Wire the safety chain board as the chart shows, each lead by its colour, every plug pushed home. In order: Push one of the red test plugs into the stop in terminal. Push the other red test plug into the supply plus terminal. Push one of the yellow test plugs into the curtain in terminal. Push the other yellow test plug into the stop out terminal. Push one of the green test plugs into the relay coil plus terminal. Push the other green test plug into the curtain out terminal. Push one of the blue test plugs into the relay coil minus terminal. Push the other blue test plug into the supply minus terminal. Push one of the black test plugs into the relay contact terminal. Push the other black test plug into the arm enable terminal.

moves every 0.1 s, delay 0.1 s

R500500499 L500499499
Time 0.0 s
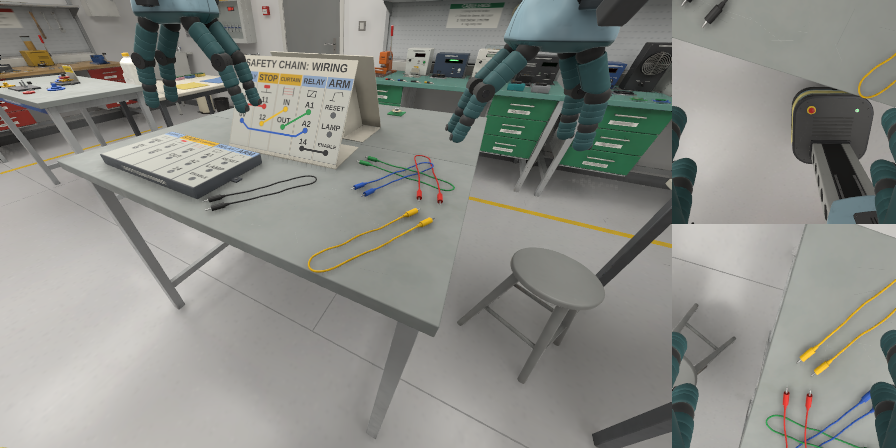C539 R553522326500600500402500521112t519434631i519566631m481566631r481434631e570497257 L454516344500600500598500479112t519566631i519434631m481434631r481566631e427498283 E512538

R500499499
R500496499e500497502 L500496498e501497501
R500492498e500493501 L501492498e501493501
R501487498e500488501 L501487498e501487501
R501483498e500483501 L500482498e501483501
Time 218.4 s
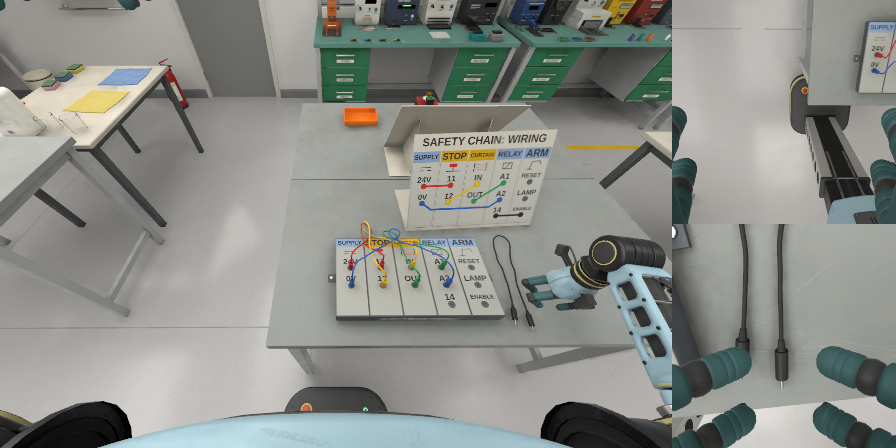C553 R627650305499600499599500487030t519477610i519523610m481523610r481477610e609594231 L432512336500600500600500499112t519566631i519434631m481434631r481566631e417493271 E500553

R497535498501497499500t500502498i500497498m500497498r500503498e495505501
R497536498501497499500t500506496i500491495m500491495r500508495
R497531498t500502499i500497499m500497499r500503499
R498526498t500505498i500493497m500493497r500507497
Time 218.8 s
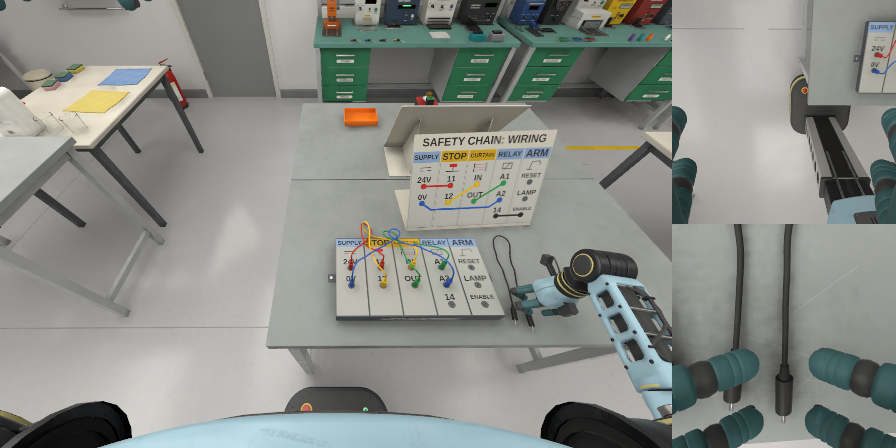C553 R626662304500600499599500490021t519482607i519518607m481518607r481482607e607596231 L432512336500600500600500499112t519566631i519434631m481434631r481566631e417493271 E500553

R499518499t500500501i500500501m500500501r500500501
R499512499t500499502i500502502m500502502r500498502
hold
Ri500502502
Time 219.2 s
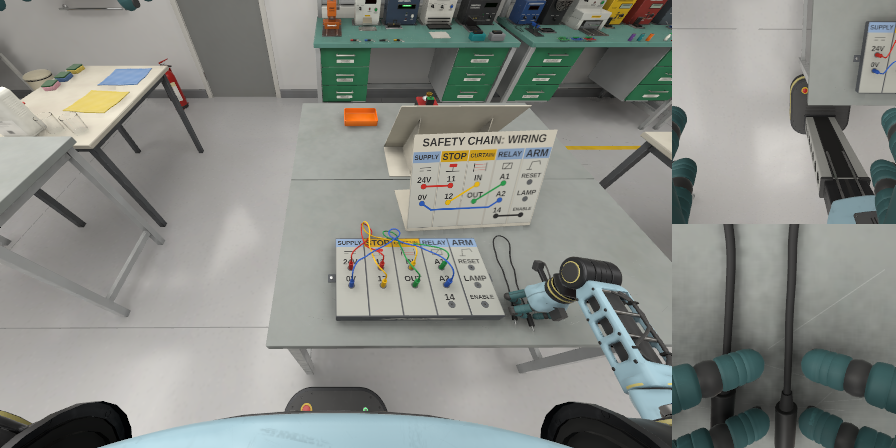C553 R626668304500600500600500491019t519482608i519517608m481517608r481483607e605598232 L432512336500600500600500499112t519566631i519434631m481434631r481566631e417493271 E500553

Rr500498502
hold
hold
Rt500505500i500495500m500495500r500503501
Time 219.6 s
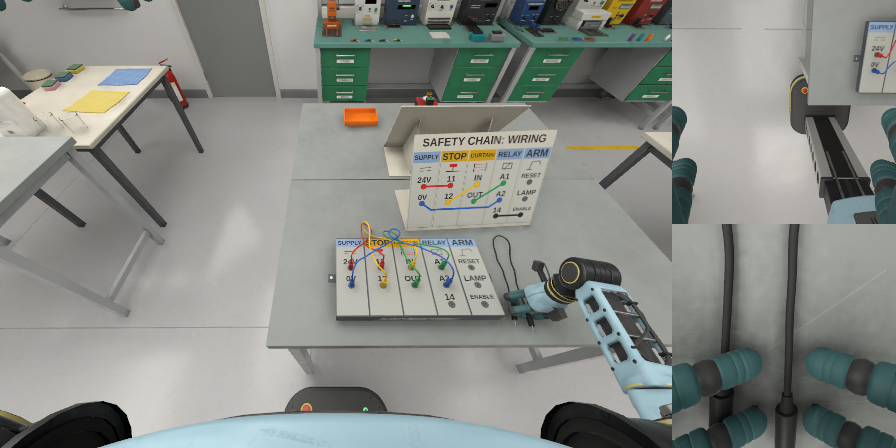C553 R626668304500600500600500491021t519482609i519518609m481518609r481483608e605598232 L432512336500600500600500499112t519566631i519434631m481434631r481566631e417493271 E500553

R500501499
Rt500505500i500495500r500504501
Rt500505500i500495500m500495500r500503501
R499501499t500505500i500495500m500495500r500503502
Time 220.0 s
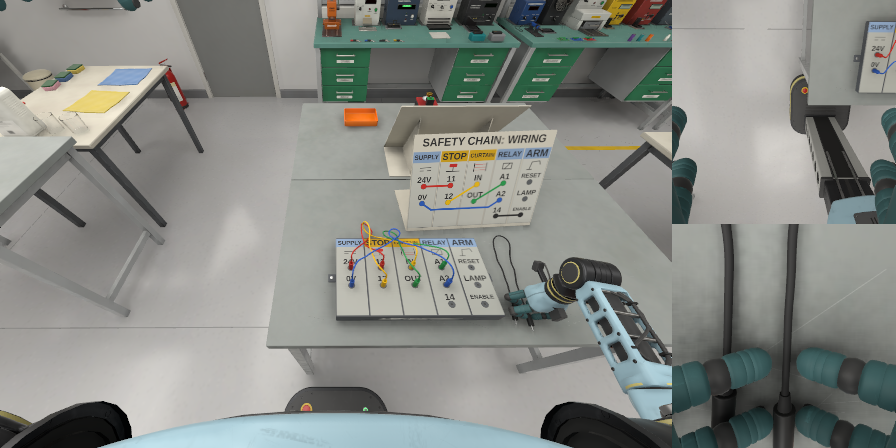C553 R626668304500600500600500491011t519487609i519514609m481514609r481486607e605598232 L432512336500600500600500499112t519566631i519434631m481434631r481566631e417493271 E500553

Rt500505500i500495500m500500501r500498502
Rt500505500i500495500m500501500
Rt500505500i500495500r500498501
Rt500505500i500495500
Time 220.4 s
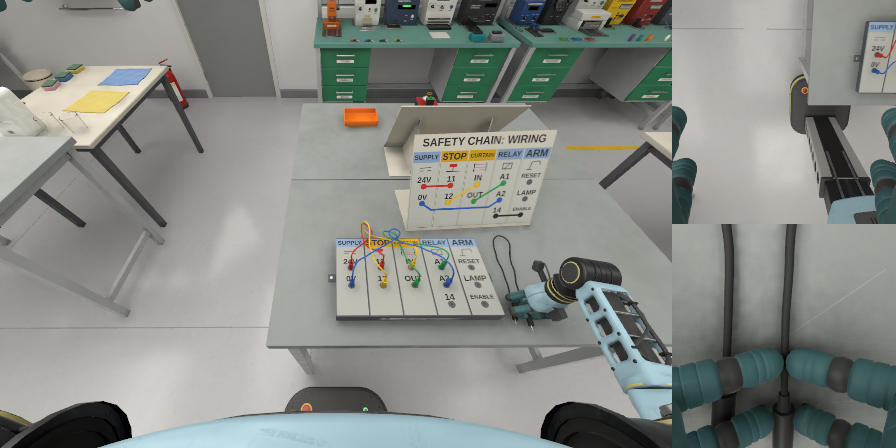C553 R626668304500600500600500491000t519493609i519509609m481513609r481486608e605598232 L432512336500600500600500499112t519566631i519434631m481434631r481566631e417493271 E500553

Rt500505500i500495500
Rt500501498i500498498m500498499r500501500
Rt500504497i500494496m500494497r500505498
Rt500506495i500491493m500491495r500508496
